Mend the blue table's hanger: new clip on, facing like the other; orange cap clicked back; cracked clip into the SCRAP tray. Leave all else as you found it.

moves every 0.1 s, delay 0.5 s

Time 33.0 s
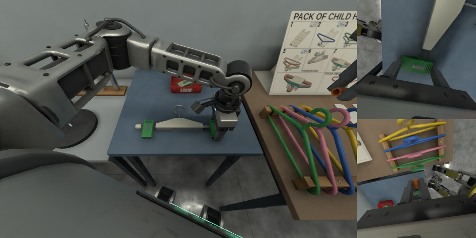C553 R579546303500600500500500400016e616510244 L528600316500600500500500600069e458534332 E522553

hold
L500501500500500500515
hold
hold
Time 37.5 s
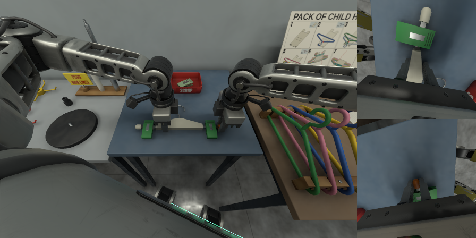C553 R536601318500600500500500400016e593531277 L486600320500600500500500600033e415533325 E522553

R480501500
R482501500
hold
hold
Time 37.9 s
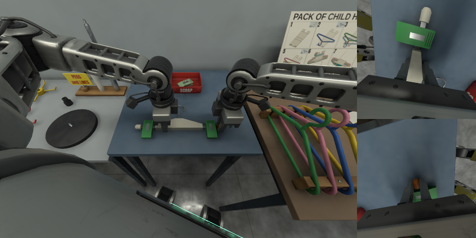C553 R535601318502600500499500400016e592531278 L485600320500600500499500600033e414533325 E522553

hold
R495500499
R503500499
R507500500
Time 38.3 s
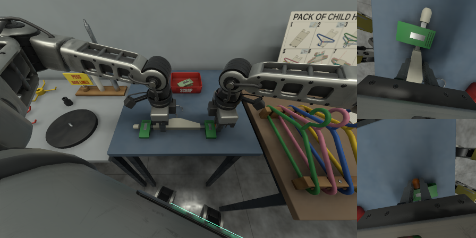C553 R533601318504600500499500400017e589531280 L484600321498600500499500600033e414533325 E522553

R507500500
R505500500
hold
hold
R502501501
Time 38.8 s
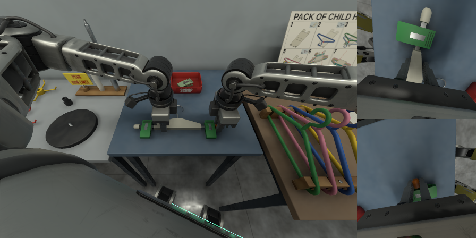C553 R534601318501600500500500400017e592531278 L485600320498600500499500600033e415533326 E522553

R502501501500500500533 L498500500500501500531
R500500501
R498497500 L499497500
R497482499 L497482499
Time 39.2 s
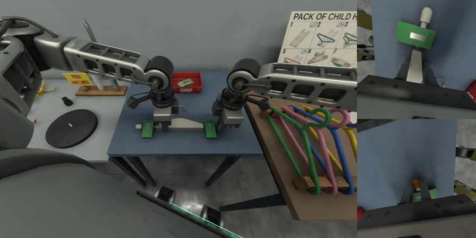C553 R535601318500600500500500400016e593532277 L486600320500600500499500600033e415533326 E522553

R497466497 L494464497
R494455492 L487454492
R491453486 L480454486
R490460485e498474498 L479461485
R491471487e499482498 L483472487
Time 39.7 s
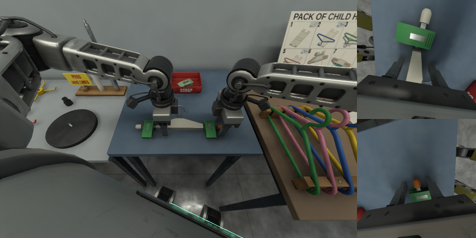C553 R535599318500600500500500400049e593530277 L486599320500600500500500600064e414532325 E522553

R495485493e499491499 L490485493
R498496498e499497500
hold
hold
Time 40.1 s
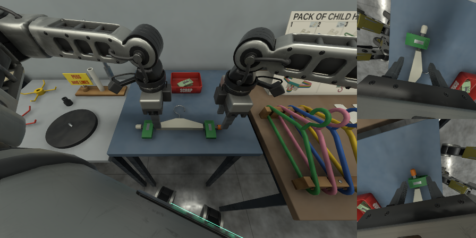C553 R532580314500600500500500400049e593519276 L479580316500600501500499600064e406524320 E522553

hold
hold
hold
hold
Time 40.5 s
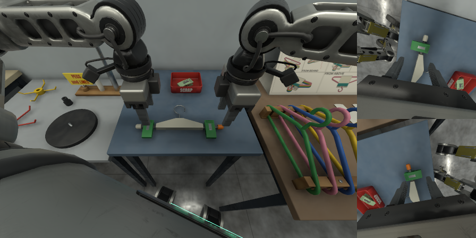C553 R530574311500600500500500400049e593517276 L476574313500600500500500600064e404523319 E522553

hold
hold
hold
hold
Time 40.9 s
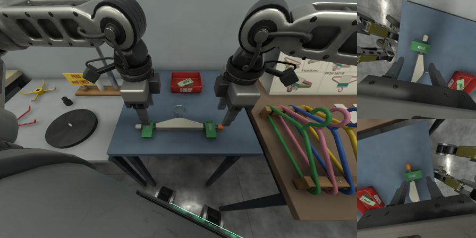C553 R530574311500600500500500400049e593517276 L476574313500600500500500600064e404523319 E522553

hold
hold
hold
hold
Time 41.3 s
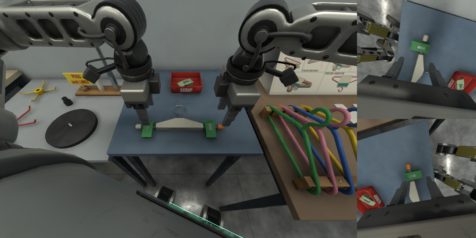C553 R530574311500600500500500400049e593517276 L476574313500600500500500600064e404523319 E522553

done
